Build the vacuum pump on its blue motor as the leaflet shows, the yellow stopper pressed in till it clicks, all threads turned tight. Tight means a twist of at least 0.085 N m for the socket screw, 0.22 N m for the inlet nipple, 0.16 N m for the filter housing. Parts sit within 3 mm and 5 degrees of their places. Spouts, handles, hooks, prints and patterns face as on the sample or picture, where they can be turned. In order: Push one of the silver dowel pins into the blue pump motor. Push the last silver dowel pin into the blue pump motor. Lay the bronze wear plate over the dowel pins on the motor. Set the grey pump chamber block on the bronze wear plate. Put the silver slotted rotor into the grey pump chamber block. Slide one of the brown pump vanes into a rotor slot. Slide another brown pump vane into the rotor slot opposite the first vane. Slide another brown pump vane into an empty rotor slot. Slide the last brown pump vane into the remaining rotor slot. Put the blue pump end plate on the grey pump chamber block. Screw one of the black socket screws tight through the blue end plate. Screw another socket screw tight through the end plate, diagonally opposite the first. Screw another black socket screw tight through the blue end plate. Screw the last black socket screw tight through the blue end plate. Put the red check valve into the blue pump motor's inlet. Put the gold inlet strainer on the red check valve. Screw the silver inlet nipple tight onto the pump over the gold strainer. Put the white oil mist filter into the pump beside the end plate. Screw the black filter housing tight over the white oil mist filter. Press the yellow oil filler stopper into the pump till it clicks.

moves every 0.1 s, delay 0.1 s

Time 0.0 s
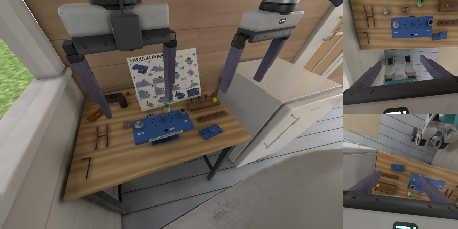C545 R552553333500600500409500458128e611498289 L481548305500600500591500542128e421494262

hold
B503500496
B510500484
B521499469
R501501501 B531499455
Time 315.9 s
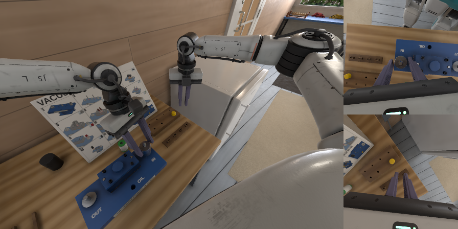C545 R513601366500600500600500502017e576528326 L475601307518598489448500414049e413509266

L498502501508500514500
L499501501505500510500
L499501500503500505500
hold
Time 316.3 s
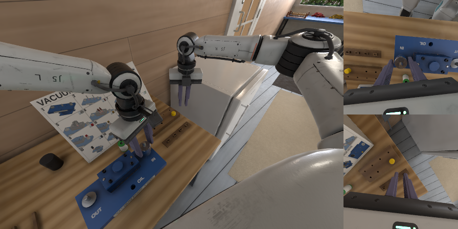C545 R513601366500600500600500502017e576528326 L474602308501600499448500414049e420503267

hold
hold
L501500500500486500500
L501500500500471500500
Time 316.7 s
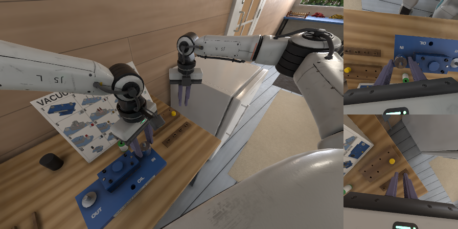C545 R513601366500600500600500502017e576528326 L474602308500600500450500413049e421501266

L500500500500465500500
L500500500500467500500
L500500500500480500500
hold
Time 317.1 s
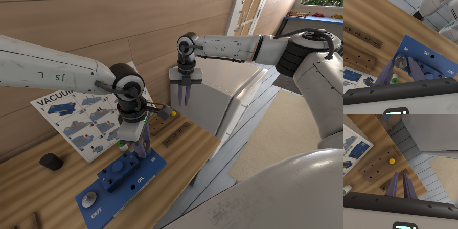C545 R513601366500600500600500502017e576528326 L474602308499600500496500400049e424498266

hold
L500500500500500500460
L500500500500500500460
L500500500500500500460
hold
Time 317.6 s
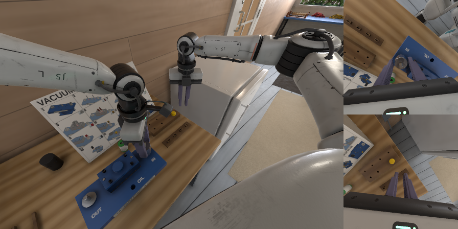C545 R513601366500600500600500502017e576528326 L474602308500600500498500400049e424498266

L500500501500500500490
L500500501500500500490
L500500501500504500490
L500500501500523500500
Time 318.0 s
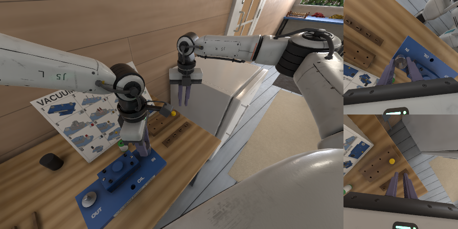C545 R513601366500600500600500502017e576528326 L474602308500600500498500400039e424498266

L500500501500544500500
L500500501500554500500
L500500501500556500500
L500500501500555500500
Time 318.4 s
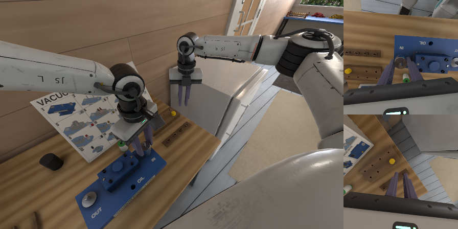C545 R513601366500600500600500502017e576528326 L474602308500600500430500428039e419504267

L500500501500555500500
L500500501500555500500
L500500501500556500500e492511501
L500500501500556500500
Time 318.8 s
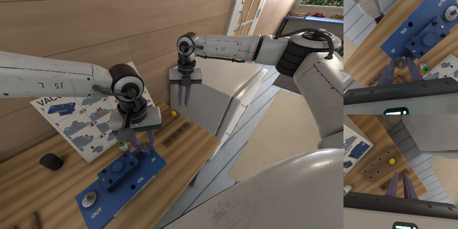C545 R513601366500600500600500502017e576528326 L475602308500600501400500503039e415510268

L500500500500555500500
L500500500499555500500
L500500500499556500500
L500500501500556499500e496508501
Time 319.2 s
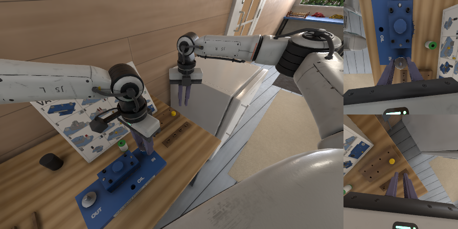C545 R513601366500600500600500502017e576528326 L475602308500600500427500568039e414514269

L500500501500555499500
L500500501500555500500
L499500501499555500500
L499500501499555500500
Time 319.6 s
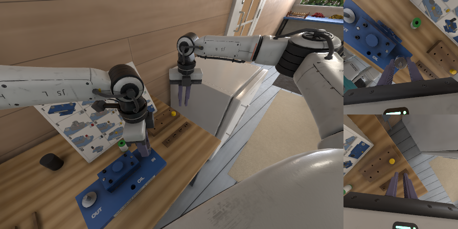C545 R513602366500600500600500502017e576528326 L475602308500600500512500599039e412519269

L499500501499555500500
L499500501499556500500
L499500501499556500500e500505501
L499500501499555500500
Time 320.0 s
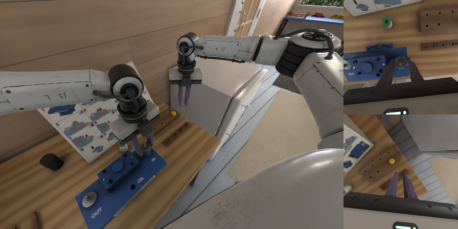C545 R513601366500600500600500502017e576528326 L475602307500600499581500558039e411522270

L499500501500555500500
L500500501500555500500
L500500501500555500500
L500500501500556500500
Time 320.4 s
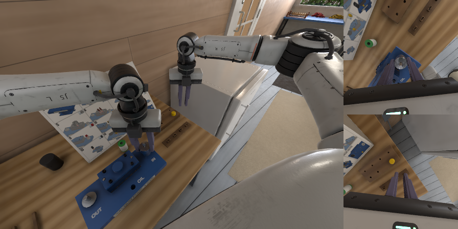C545 R513601366500600500600500502017e576528326 L474602307500600499598500480039e410525270

L500500501500552500500
L500500501500532500500
L500500501500512500500
hold
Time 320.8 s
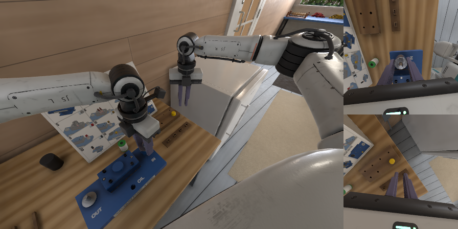C545 R513601366500600500600500502017e576528326 L474602307499600499576500435039e410527270

hold
L500500501500499500510
hold
hold
hold
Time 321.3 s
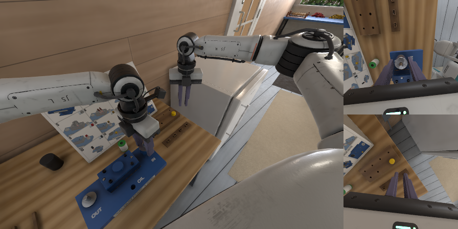C545 R513601366500600500600500502017e576528326 L474602308499600500576500435049e410527270

L501500499500496500500
L501500500500476500500e502494500
L500500500500454500500
L500500500500444500500
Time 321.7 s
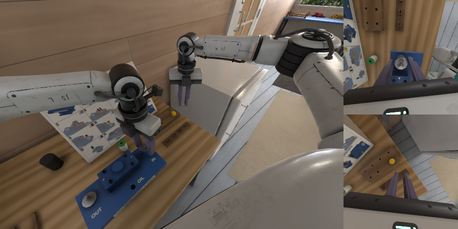C545 R513601366500600500600500502017e576528326 L474602308499600500590500456049e411525270

L500500499500442500500
L500500499500441500500
L500500500500442500500e501492499
L500500501500442500500
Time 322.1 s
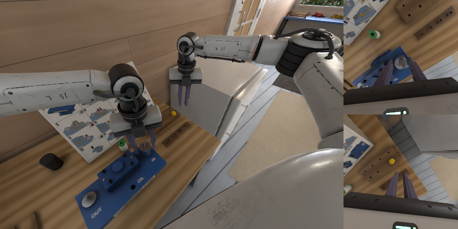C545 R513601366500600500600500502017e576528326 L474602308500600499587500550049e411522270

L500499500500442500500
L500500500500442500500
L500500500500442500500e503490499
L500500500500442500500
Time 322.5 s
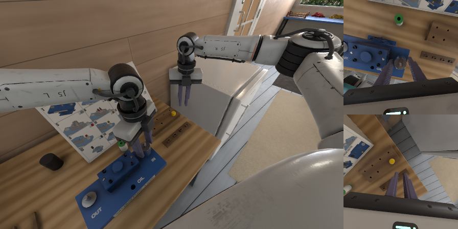C545 R513601366500600500600500502017e576528326 L475602308500600499518501598049e412519269

L500500500500441500500
L500500500500441500500
L500500500500442500500
L500500500500442500500e504488498
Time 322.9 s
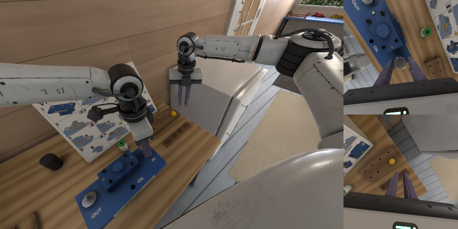C545 R513601366500600500600500502017e576528326 L474602308501600500436500577049e413515269

L500500500500442500500
L500499501500442501500
L500500500500442501500
L500500500500442500500
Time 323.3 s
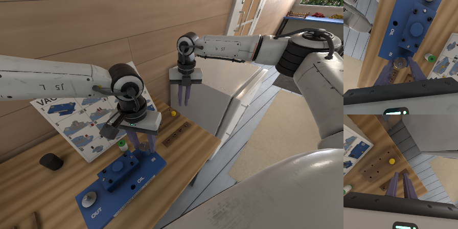C545 R513601366500600500600500502017e576528326 L474602308500600500400500500049e416510268

L500500500501442500500
L500500500500442500500e510484497
L500500500500442500500
L500499500500442500500
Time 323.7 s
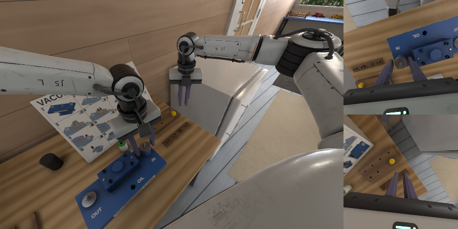C545 R513601366500600500600500502017e576528326 L474602308500600500435500424049e419504267

L500500500500446500500
L500500500500466501500
L500500500500487501500
hold
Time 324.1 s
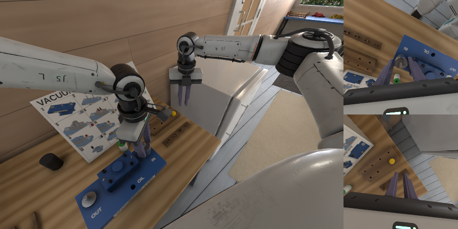C545 R513601366500600500600500502017e576528326 L474602308499600500482500402049e422500266

hold
L500500500500501500460
L500500500500501500460
L500500500500500500460
hold
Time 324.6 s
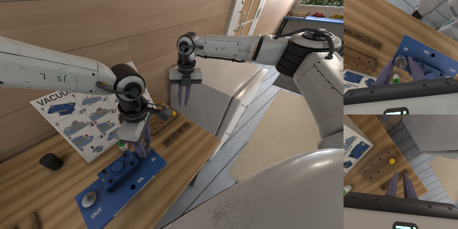C545 R513601366500600500600500502017e576528326 L474602308499600500482500402048e423500266

L500500501500500499461
hold
L500500501500504500500
L500500501500525500500
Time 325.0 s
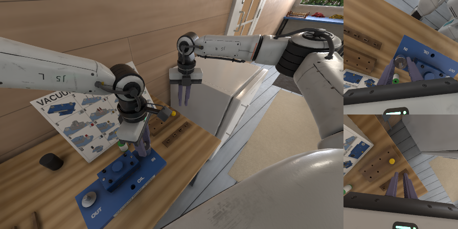C545 R513601366500600500600500502017e576528326 L474602308500600500482500402039e422500266

L500500501500547500500
L500500501500557500500
L500500501500558500500
L500500501500558499500
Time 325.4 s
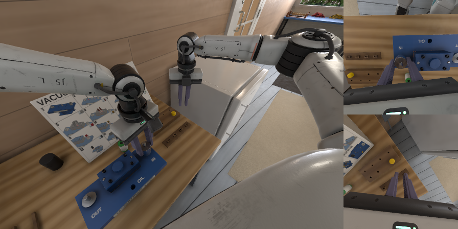C545 R513601366500600500600500502017e576528326 L474602308499600500424500435039e418506268

L500500501500558499500
L500500501500559499500
L500500501500559499500e493510501
L500500501500558499500
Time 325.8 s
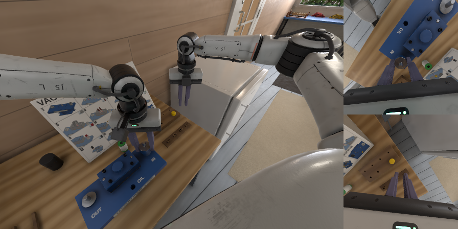C545 R513601366500600500600500502017e576528326 L474602308500600500400500506039e415511268

L500500501500558499500
L500500501500559499500
L500500501500559499500
L499500501500559499500
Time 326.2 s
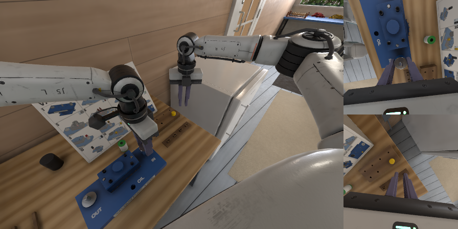C545 R513601366500600500600500502017e576528326 L475602308500600500450500587039e412517269

L499500501499558499500
L499500501499558500500e497507500
L499500501500559500500
L499500501500559500500
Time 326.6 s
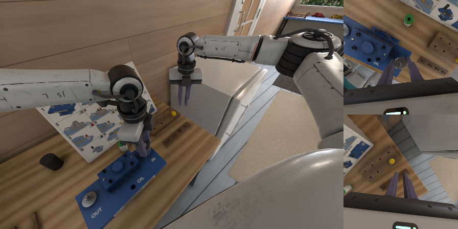C545 R513601366500600500600500502017e576528326 L475602308501600500535500594039e411520270

L499500501500558500500
L499500501500558500500
L499500501500559500500e500504501
L499500501500559500500
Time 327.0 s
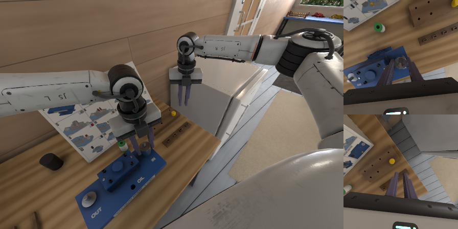C545 R513601366500600500600500502017e576528326 L474602307500600500594500533039e410524270

L499500501500558500500
L499500501500558500500
L500500501500555500500
L500500501500535500500
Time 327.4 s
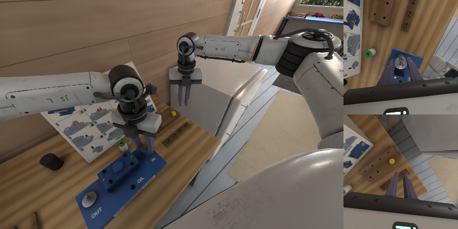C545 R513601366500600500600500502017e576528326 L474603307500600499586500449039e410527270

hold
hold
hold
L500500501500500500510
hold
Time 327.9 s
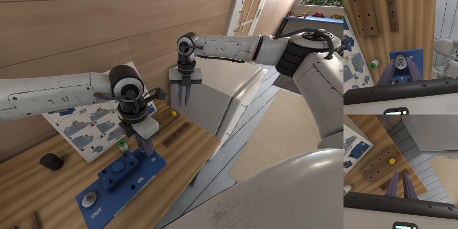C545 R513601366500600500600500502017e576528326 L474603307500600500574500433039e410527270

hold
hold
hold
hold
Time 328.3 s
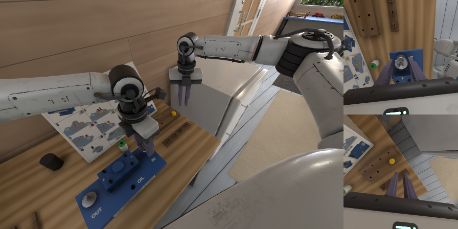C545 R513601366500600500600500502017e576528326 L474603308500600500574500433049e410527270

L500500500500486500500
L500500500500463500500
L500500499500447500500e501492499
L500500499499442500500
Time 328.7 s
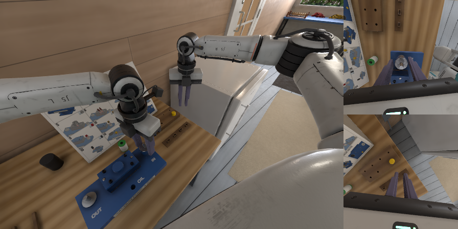C545 R513601366500600500600500502017e576528326 L474603308500600500589500454049e410526270

L500499500500441500500
L500500500500440500500
L500500500500441500500
L500500500500441500500e501492499
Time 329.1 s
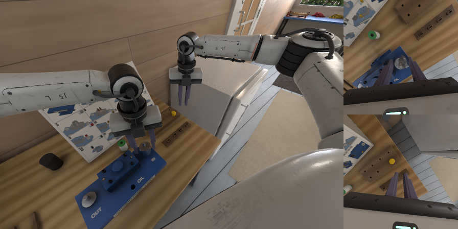C545 R513601366500600500600500502017e576528326 L474602308500600499592500539049e411523270

L501500500500441500500
L500500500500441500500
L500500501500441500500
L500500500500441500500e503490499
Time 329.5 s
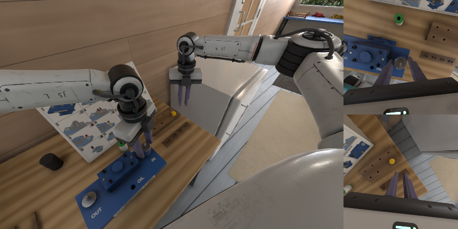C545 R513601366500600500600500502017e576528326 L474602308500600500518500598049e411519269

L500500500500441500500
L500499500500441500500
L500500500500441500500
L500500500500441500500e505487498
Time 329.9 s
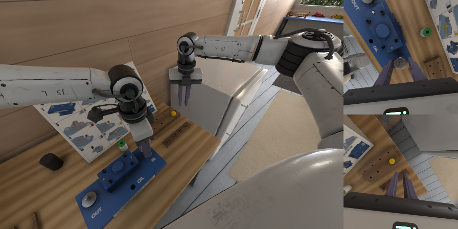C545 R513601366500600500600500502017e576528326 L474602308500600500444500583049e412516269

L500500500500441500500
L500500500500441500500
L500500500500441500500
L499500500500441500500
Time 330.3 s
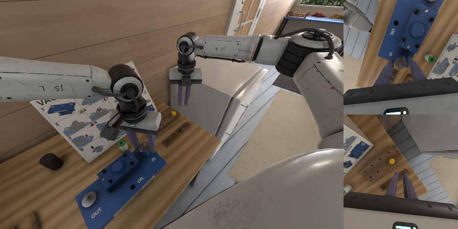C545 R513601366500600500600500502017e576528326 L474602308500600500400500509049e415511268

L500500500500441500500
L500500499500441501500e511484498
L500500500500441501500
L500499500500441500500
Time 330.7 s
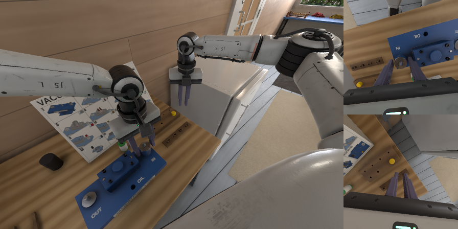C545 R513601366500600500600500502017e576528326 L474603308499600500438500421049e419504267

L500500500500441500500
L500500500500441500500
L500500500500454500500
L500500500500477500500
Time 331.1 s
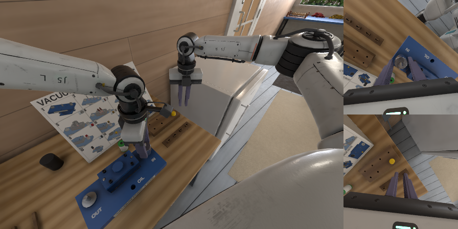C545 R513602366500600500600500502017e576528326 L474603308499600500511500401049e423500266

hold
hold
L500500500500501500460
L500500500500501500460
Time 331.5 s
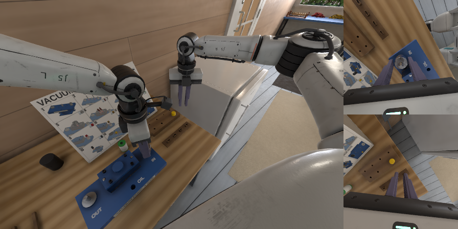C545 R513601366500600500600500502017e576528326 L474603308499600500531500405049e424498266

L500500500500500500460
hold
L499500501500500500461
hold
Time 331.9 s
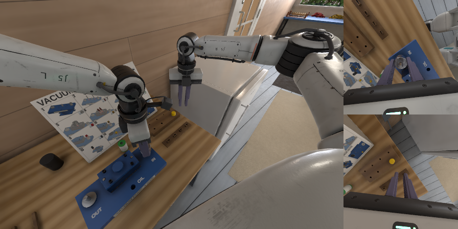C545 R513601366500600500600500502017e576528326 L474603307500600500531500405039e424498266

L500500501500504500500
L500500501500524500500
L500500501500547500500
L500500501500557500500
